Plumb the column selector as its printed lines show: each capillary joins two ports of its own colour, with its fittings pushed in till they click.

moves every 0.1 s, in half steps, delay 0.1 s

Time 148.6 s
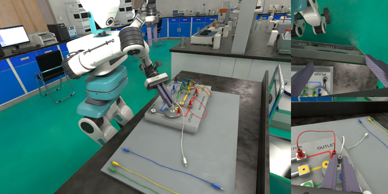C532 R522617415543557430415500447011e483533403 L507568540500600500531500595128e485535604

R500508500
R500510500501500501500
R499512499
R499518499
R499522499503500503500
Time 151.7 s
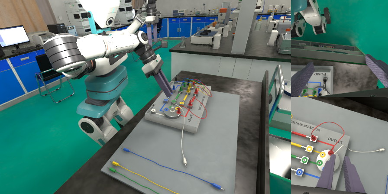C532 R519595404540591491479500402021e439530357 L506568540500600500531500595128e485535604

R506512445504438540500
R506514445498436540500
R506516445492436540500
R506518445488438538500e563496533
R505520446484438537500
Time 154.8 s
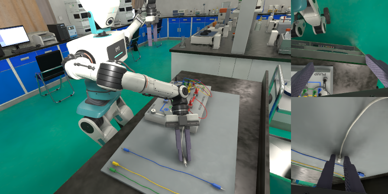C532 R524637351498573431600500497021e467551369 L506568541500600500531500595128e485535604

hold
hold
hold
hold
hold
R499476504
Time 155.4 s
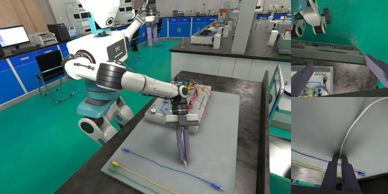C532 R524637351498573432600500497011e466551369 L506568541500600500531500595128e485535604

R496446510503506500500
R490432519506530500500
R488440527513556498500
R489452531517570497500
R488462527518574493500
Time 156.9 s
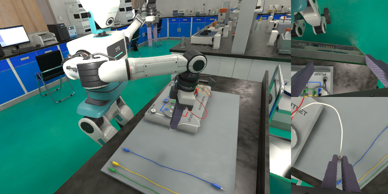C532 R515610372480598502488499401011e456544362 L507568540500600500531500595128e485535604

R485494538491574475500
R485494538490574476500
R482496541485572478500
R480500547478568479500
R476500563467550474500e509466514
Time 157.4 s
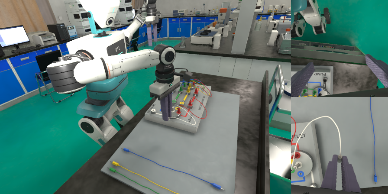C532 R511608383504600495428500431011e441541354 L506568540500600500531500595128e485535604

R469500581456532468500
R465500588450516466500
R463500590448506467500
R466502590454502473500
R469500587460500475500
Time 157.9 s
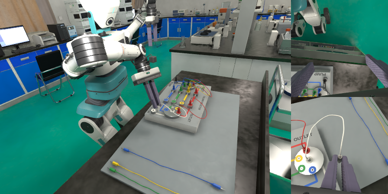C532 R501608408531580449415500447011e463528374 L507568540500600500531500595128e485535604

R475508575471500481500
R481520560486500489500e563500611
R489530534494502497500e531492574
R497536509e513498538
R503530497e506506511
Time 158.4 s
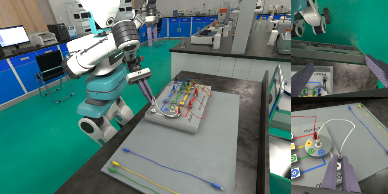C532 R497613420539568437415500447011e478527399 L506568541500600500531500595128e485535604

hold
R500502500
hold
hold
hold
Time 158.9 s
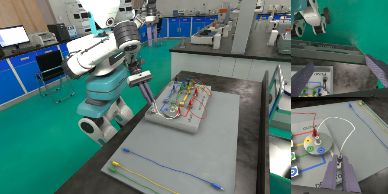C532 R497616420538568438415500447011e479527400 L507568540500600500531500595128e485535604

R500508500
R501514501
R501514501
R500510500
R500508500
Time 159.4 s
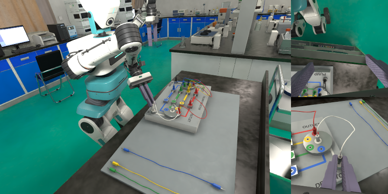C532 R498618420538568438415500448011e480529401 L507568540500600500531500595128e485535604

R500510500
R500512500
R499514499501500501500
R499518499
R497520500503500503500
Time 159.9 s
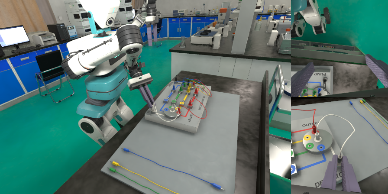C532 R498620420539568437415500447011e481531402 L506568541500600500531500595128e485535604

R497522500506500506500
R497524500
hold
R497518500506500506500
hold
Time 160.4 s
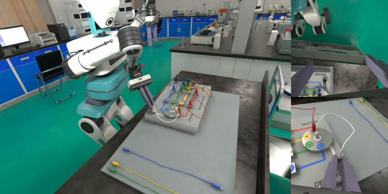C532 R497621420539568437415500447011e482532402 L506568541500600500531500595128e485535604

hold
R500510500504500501500
R500502500503500500510
R500500500501500501500
hold
hold
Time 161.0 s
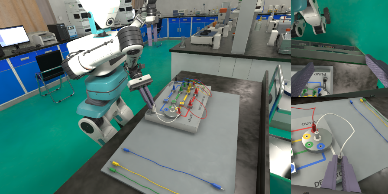C532 R497621420539568438415500447011e482532402 L507568540500600500531500595128e485535604

hold
hold
hold
hold
R490478516
R481452531e489452531
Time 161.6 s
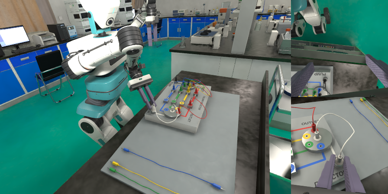C532 R497621420538569438415500447021e481532402 L507568540500600500531500595128e485535604

R478422529501498501500e464412526
R482404513507496504500e430392489
R491410480517494511500e402412414
R498426451527490518500e384460352
R500454431532486522500
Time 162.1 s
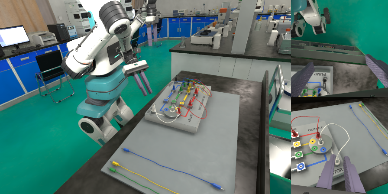C532 R493601424537574444417500445021e468511398 L506568541500600500531500595128e485535604

R500484419532484525500
R498504412530484526500
R494516403533484529500
R487524396536482535500
R471532394539478540500
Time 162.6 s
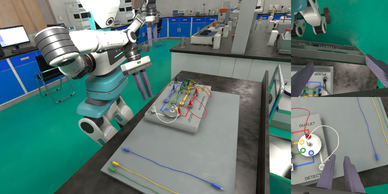C532 R492597399520596479426500432021e429532353 L506568541500600500531500595128e485535604

R456536399539478543500
R437538409538478545500e456548482
R424538418536476546500e476532491
R414538425532476547500e491524495
R410536427529478548500
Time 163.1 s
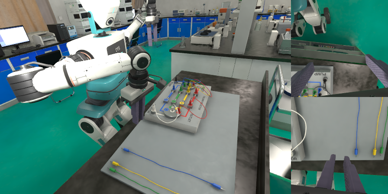C532 R479606375484598513440501420021e417544348 L506568540500600500531500595128e485535604

R415536427523480542500
R427534426516484532500
R445528433509490520500
R464522446
R484512468497498503500
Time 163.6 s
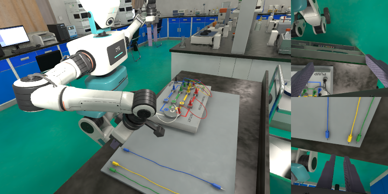C532 R458616356451582528452502412021e418550347 L507568540500600500531500595128e485535604

hold
R501500499
hold
R500506500
R500532500
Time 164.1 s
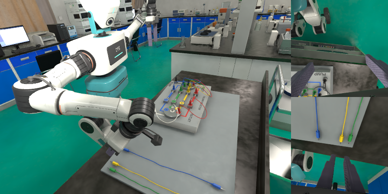C532 R456617352449582527453500412021e417551347 L507568540500600500531500595128e485535604

R500560500
R501570499
R503564500e516506501
R501550501
R501538499
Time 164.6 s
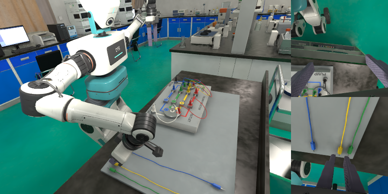C532 R456632352449582527453500412021e421553347 L507568540500600500531500595128e485535604

R501526499
R500516500
R497512497500502500480
R499504499
hold
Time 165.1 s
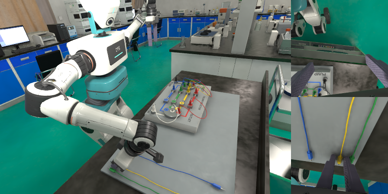C532 R456637352449582527453500412021e422554347 L506568541500600500531500595128e485535604

hold
hold
hold
hold
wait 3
R517482505499500499500
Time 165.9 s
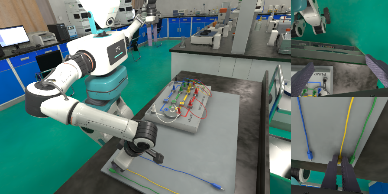C532 R457637352449582527453500412011e422554347 L506568541500600500531500595128e485535604

R538458512
R565436521497500494500
R585430527494502489500
R598432531488504478500
R604436531482506469500
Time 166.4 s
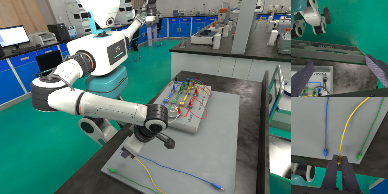C532 R470625356453585525452500412011e429550348 L507568540500600500531500595128e485535604

R608438532478508462500e510460510
R610442533477508458500e507460510
R607442533475508457500
R607442533474508458500
R604446545472508459500
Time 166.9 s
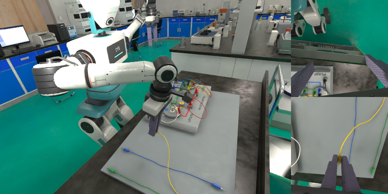C532 R499609365487599508446500416011e433540351 L507568541500600500531500595128e485535604

R600452560472508459500
R584462580472508459500e534460528
R567472598472508459500e539456535
R549486611471508461500e552456544
R536496615472508462500e568458560
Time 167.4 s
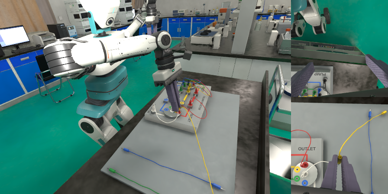C532 R523597384524595481440499420011e442530358 L506568540500600500531500595128e485535604

R529500617472508462500e582458579
R526500617472508465500
R528502618472508465500
R526510617475508468500
R526532600480506475500
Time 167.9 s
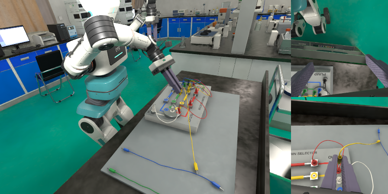C532 R532596416551573454434499425011e466520384 L506568540500600500531500595128e485535604

R524554576484504482500e567534618
R515566539491500489500
R509566508
R506558494500500500500
R506544494
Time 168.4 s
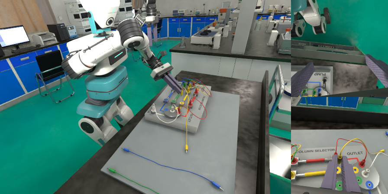C532 R537610432560558444432500427011e482528409 L507568541500600500531500595128e485535604

R501522499
R500506500
hold
hold
hold
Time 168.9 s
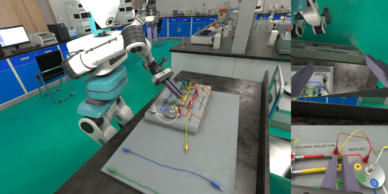C532 R537616432559558444431500427011e484532410 L506568540500600500531500595128e485535604

R499508499
R499516499
R500514500
R500510500
R500508500
